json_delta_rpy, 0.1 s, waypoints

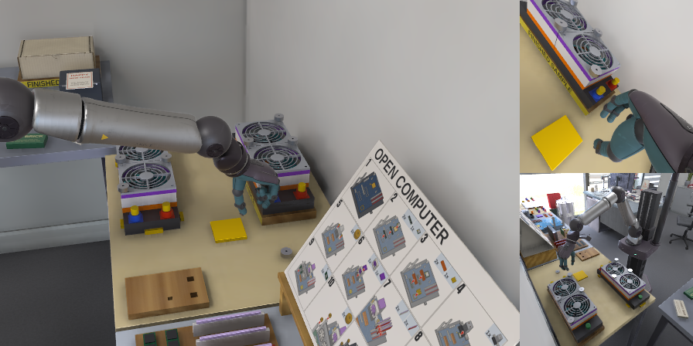R 685 -42 87, -1 0 -100, 97 22 -1, 37, tips 15 21 124, 24 72 125, 6 72 125, -10 41 66, -21 39 60. Base. Camera 245 -1001 848, 36 76 -54, 91 -41 2

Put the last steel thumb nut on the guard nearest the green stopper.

{"arm": {"position": {"x": 32.7, "y": -72.2, "z": -18.9}, "rotation": {"roll": 0.2, "pitch": -0.3, "yaw": 19.5}, "thumb": {"thumb_x": -0.2, "thumb_y": 0.1, "thumb_z": -0.3}, "index": {"index_x": 0.1, "index_y": 0.2, "index_z": 0.2}, "middle": {"middle_x": 0.2, "middle_y": 0.5, "middle_z": -0.1}, "ring": {"ring_x": -0.1, "ring_y": 0.2, "ring_z": -1.5}, "little": {"little_x": 0.4, "little_y": 0.1, "little_z": -0.5}}}
